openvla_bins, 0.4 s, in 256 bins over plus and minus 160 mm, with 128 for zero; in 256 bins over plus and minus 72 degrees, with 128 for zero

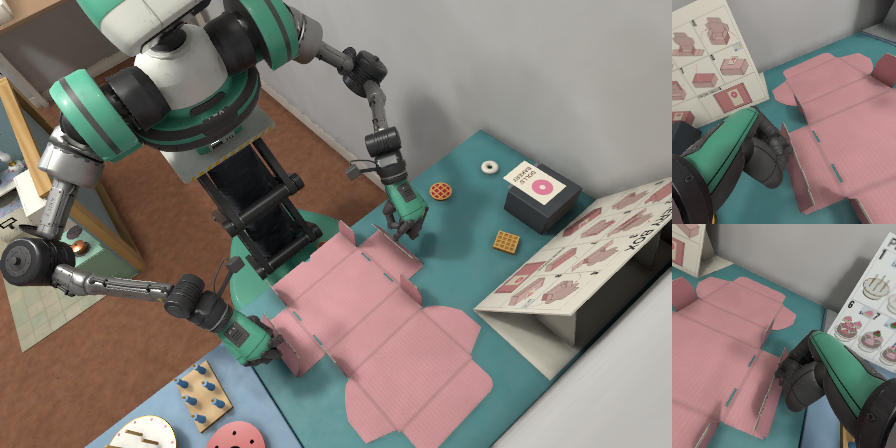R -119 243 863, 41 33 85, 63 57 -52, 0, tips 21 44 80, 18 43 122, 6 43 74, -10 40 66, -22 39 60. L 142 32 951, -7 72 69, -64 -56 53, 0, tips 21 -43 80, 18 -43 123, 6 -44 74, -10 -40 66, -22 -38 59. Camera 1633, -17 -55 -82

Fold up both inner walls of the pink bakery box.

148 127 151 122 122 134 0 128 128 128 127 130 129 128 128 128 128 128 128 128 128 128 116 153 140 135 134 123 0 128 128 128 128 128 128 128 128 128 128 128 128 128 128 128
